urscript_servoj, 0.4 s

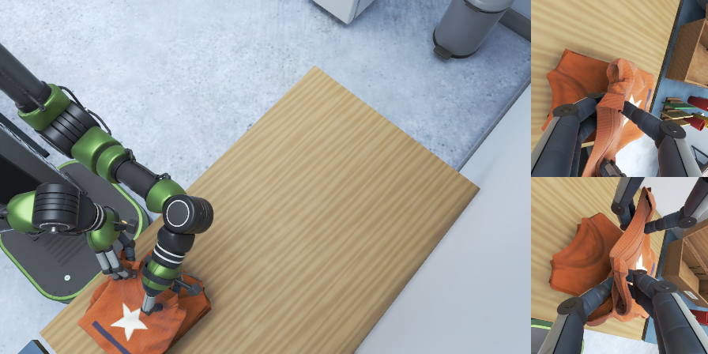R joints -47 16 95 0 -90 90, 522 115 157, 65 -25 -72, 41 -68 61, 2, tips 0 -10 147, 12 8 148, -12 10 147. L joints 6 19 83 68 -89 98, 628 114 161, 17 -46 -87, 12 -87 48, 3, tips 0 8 143, 12 -12 145, -12 -12 146. Torso joints 665. Base. Camera 830 215 1102, -23 26 -94, 74 67 1
servoj([-0.8144, 0.2715, 1.6595, -0.0018, -1.5794, 1.5665]) # right
rq_move(251) # right
set_thumb([0.000, -0.010, 0.147]) # right
set_index([0.012, 0.008, 0.148]) # right
set_middle([-0.012, 0.010, 0.147]) # right
servoj([0.1112, 0.3380, 1.4548, 1.1848, -1.5466, 1.7153]) # left
rq_move(248) # left
set_thumb([0.000, 0.008, 0.143]) # left
set_index([0.012, -0.012, 0.145]) # left
set_middle([-0.012, -0.012, 0.146]) # left
set_torso([0.665])
set_base([0.000, 0.000, 0.0000])

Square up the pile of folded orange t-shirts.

servoj([-0.8737, 0.3431, 1.4714, -0.0905, -1.5454, 1.6038]) # right
rq_move(255) # right
set_thumb([0.000, 0.010, 0.137]) # right
set_index([0.012, -0.008, 0.141]) # right
set_middle([-0.012, -0.006, 0.141]) # right
servoj([0.1864, 0.3528, 1.2977, 1.3092, -1.5612, 1.5755]) # left
rq_move(254) # left
set_thumb([0.000, -0.001, 0.139]) # left
set_index([0.012, -0.003, 0.142]) # left
set_middle([-0.012, -0.003, 0.142]) # left
set_base([0.000, 0.000, -0.0001])
